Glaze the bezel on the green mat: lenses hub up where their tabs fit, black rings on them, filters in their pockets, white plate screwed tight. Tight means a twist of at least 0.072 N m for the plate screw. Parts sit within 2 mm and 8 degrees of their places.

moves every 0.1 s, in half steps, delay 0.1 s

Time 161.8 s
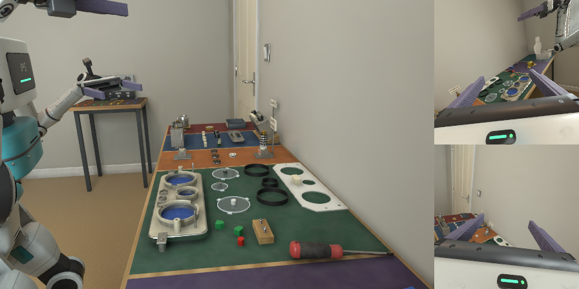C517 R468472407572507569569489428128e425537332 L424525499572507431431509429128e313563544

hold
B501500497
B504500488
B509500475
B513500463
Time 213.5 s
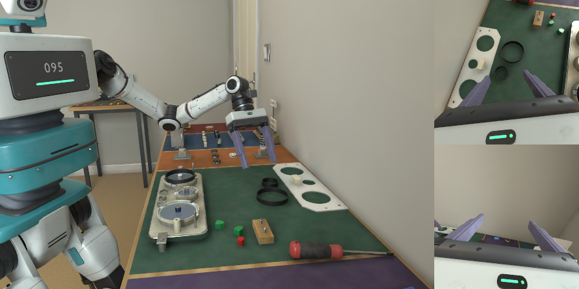C517 R455472332600507506506489401128e374537303 L536581465523586455412499453095e458554524

hold
L500500500
hold
L500500500500500500468
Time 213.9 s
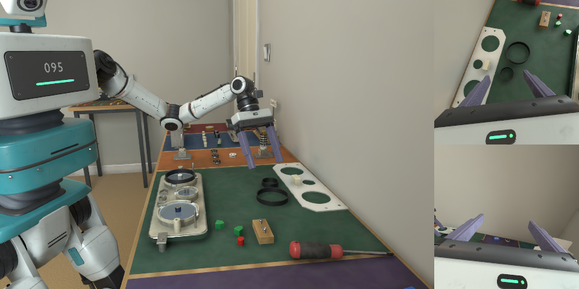C517 R455472332600507506506489401128e374537303 L539581465525586455412500452095e459553523

L502508496
L504516492
L506524488
L508528486
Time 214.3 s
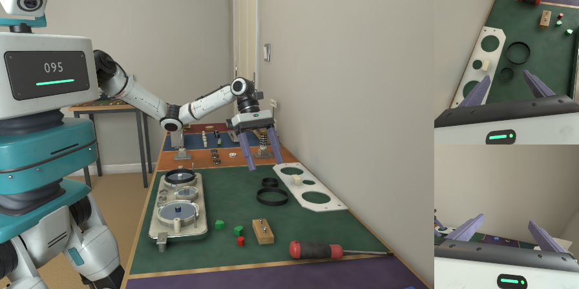C517 R455472332600507506506489401128e374537303 L540584464525586455412500452077e459554522

L508530484
L508528486
L506522490
L504516490
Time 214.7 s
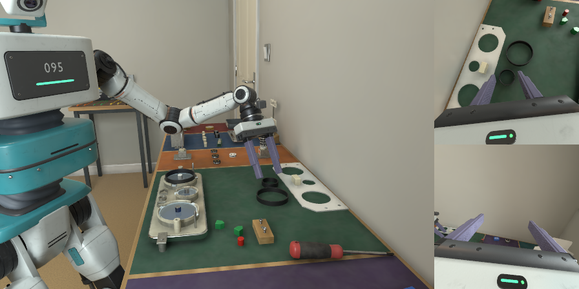C517 R455472332600507506507489401128e374537303 L541590461524586455412500452063e459556519

L504512494
L502510496
hold
hold
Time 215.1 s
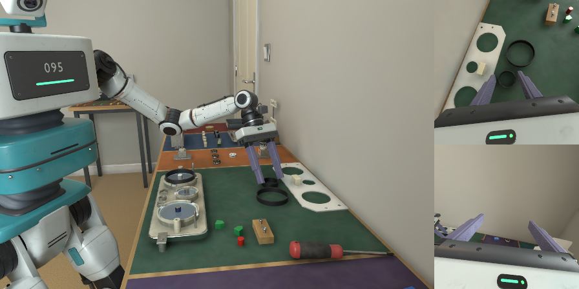C517 R455472332600507506506489401128e374537303 L542593460524586455412500452063e459557518

hold
L500500500500500500483
hold
hold
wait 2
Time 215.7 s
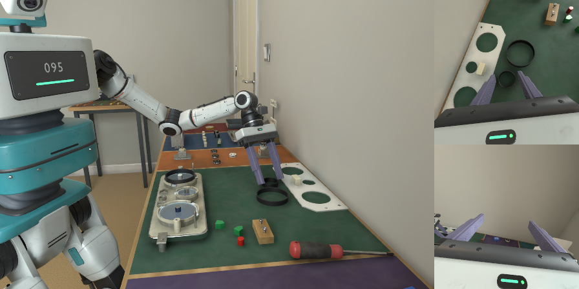C517 R455472332600507506506489401128e374537303 L542593460524586455412500452051e459557518

hold
hold
L500500500500500500495
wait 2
L500478500
L494456496500502500500
L474444489500508500500
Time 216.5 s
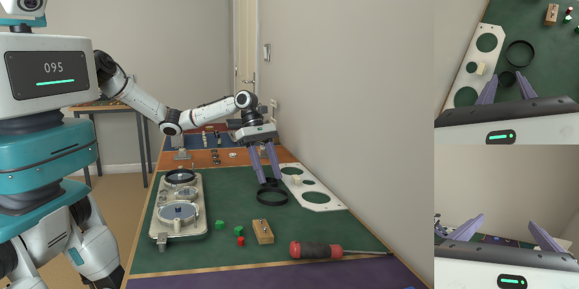C517 R455472332600507506507489401128e374537303 L542589459525586455412500452051e460556518

L451442479500518500500
L429458470500526500500
L413478462500530500500
L407492458500532502500
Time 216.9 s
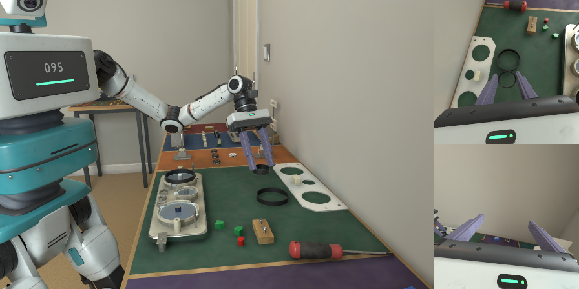C517 R455472332600507506506489401128e374537303 L530579454518586452406501465051e459556521

L405498458498534502500
L405502456498534502500
L405502456500532502500
L405500458500532502500
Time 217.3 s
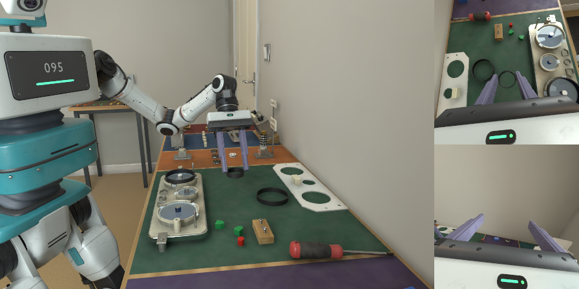C517 R455472332600507506507489401128e374537303 L509579445506586449401501489051e455559521

L405500458500532502500
L407502458500532500500
L413500462498528500500
L431500470498518502500
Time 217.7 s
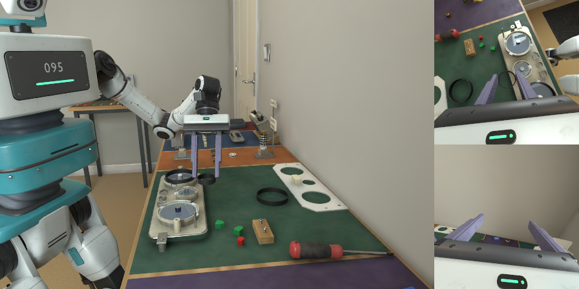C517 R455472332600507506506489401128e374537303 L488579435494586449401501513051e453562519

L451500479500508502500
L476500489
hold
hold
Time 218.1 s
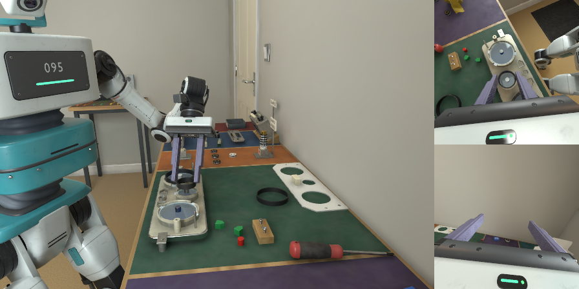C517 R455472332600507506506489401128e374537303 L479579431490586450402500519051e452563518

hold
hold
L500512500
L502524500500502500500
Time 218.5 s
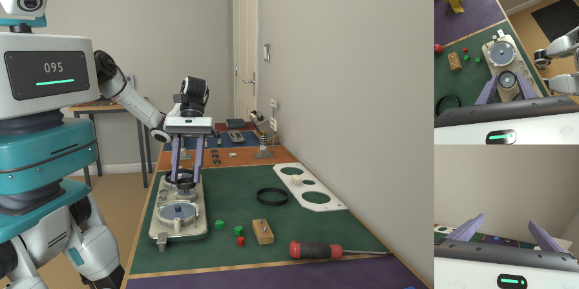C517 R455472332600507506506489401128e374537303 L479580431490586450402500519051e452563518

L502522500
L500516500
hold
L500502500
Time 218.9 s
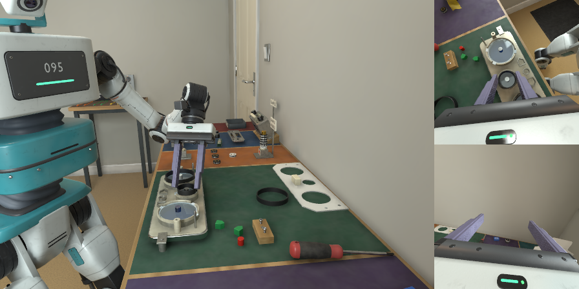C517 R455472332600507506506489401128e374537303 L479583431490586450402500520051e450564519

hold
hold
L500500500500500500510
L500500500500500500507
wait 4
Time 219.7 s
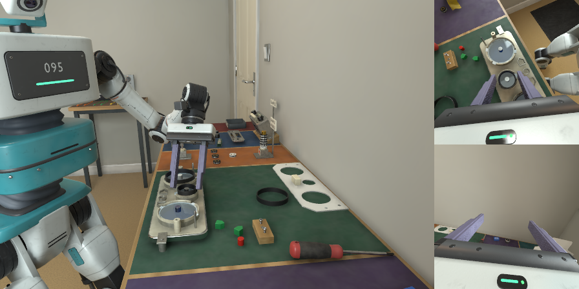C517 R455472332600507506506489401128e374537303 L479583431490586450402500520058e450564519

hold
hold
L502484500500500500540
L510470502500498500540
L536474505500486500540
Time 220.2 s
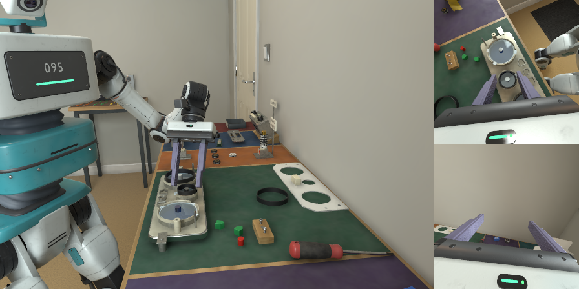C517 R455472332600507506506489401128e374537303 L480580431490586449402500519059e452563518

L562484511500472500540
L580494514500456500520
L590504516500444500500
L594506516500438500500
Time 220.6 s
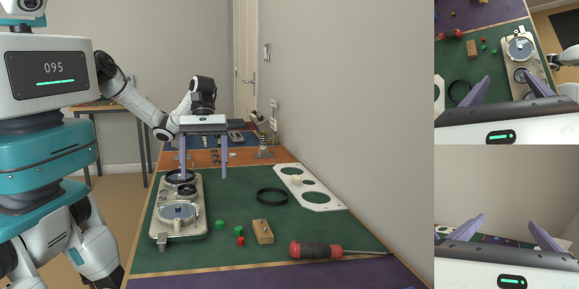C517 R455472332600507506506489401128e374537303 L497578434506586449401500488101e454562517

L592508516500438500500
L592508516500438498500e503516466
L594506516500436498500e492542414
L594506516500436498500e485550370
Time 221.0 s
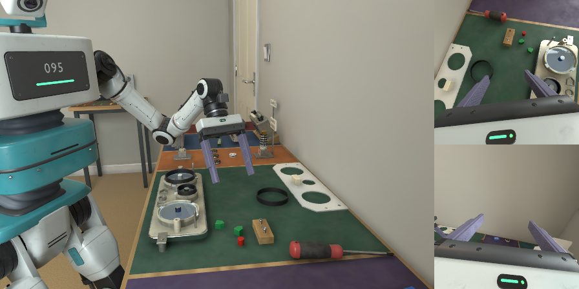C517 R455472332600507506506489401128e374537302 L518580438529586457418499443101e454567507

L588508516502440500500e487534364
L572508514502458500500e500510406
L552506509502478498500e509496454
L530502505502490498500
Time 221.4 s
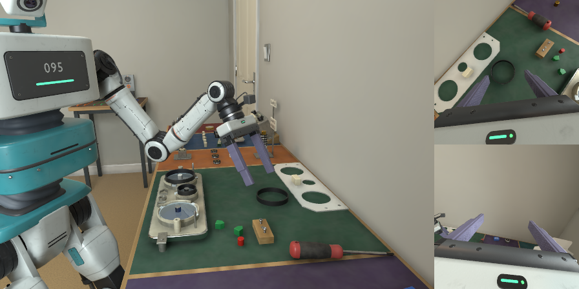C517 R455472332600507506506489401128e374537303 L534581441540586469440499420101e454570487

hold
L500500500
hold
L500504500
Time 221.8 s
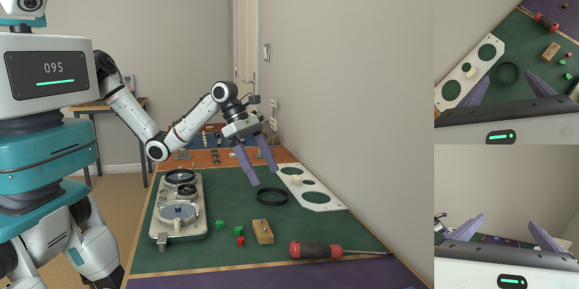C517 R455472332600507506506489401128e374537303 L535581441541586470441500419101e454570486

L508516494e492506484
L516532490e485510468
L520540486500500498500e481510464
L520542486e483508466
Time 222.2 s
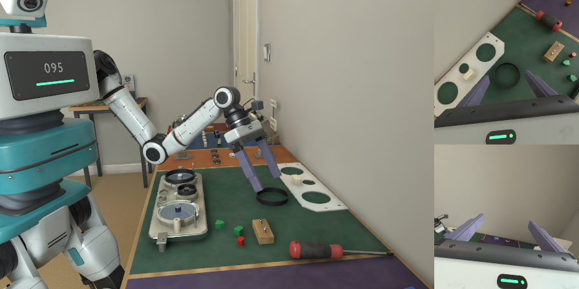C517 R455472332600507506506489401128e374537302 L538587439541586469441500419101e452572481

L514532490e487504472
L508520494e492502480
L504510498
L502504500
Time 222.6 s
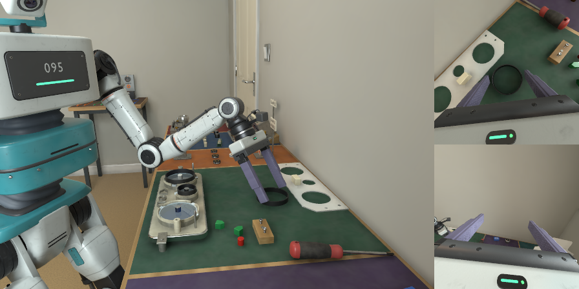C517 R455472332600507506506489401128e374537303 L540593437542586470441500419101e450572477

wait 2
L500498500500500500484
hold
L500500500
hold
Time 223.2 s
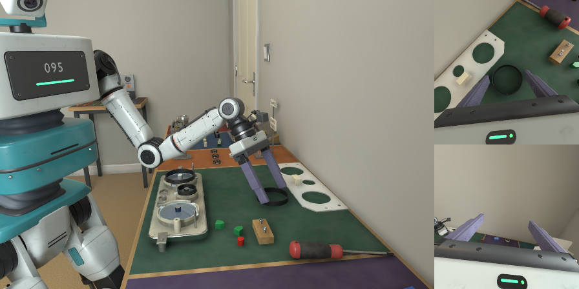C517 R455472332600507506506489401128e374537303 L540593437542586470441500419089e450572477

hold
hold
L500480496502504498495e504496484
L502458490504510494500e509490472
L503444476510526486500e518486484
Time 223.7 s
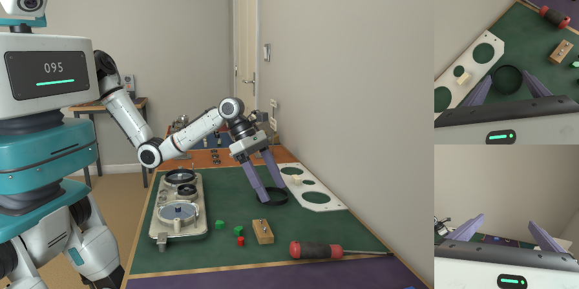C517 R455472332600507506507489401128e374537303 L541590437542585469439502421088e451571474

L503440466517542478500
L503440460521548473500
L499444458521550473500
L497446456521550473500e528482519
